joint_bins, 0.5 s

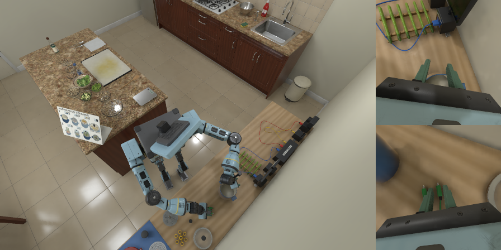R joints 94 7 -105 60 -95 29 1, 622 64 26, 36 52 -78, 82 -57 1, 24. L joints 102 44 -93 95 -125 103 123, 548 358 150, 17 55 -82, 96 -28 1, 40. Torso joints 470. Base. Camera 693 -147 1643, -46 24 -85, 50 87 -2

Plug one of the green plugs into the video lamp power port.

124 126 128 123 129 126 124 55 128 128 128 128 128 128 128 93 128 128 128 128
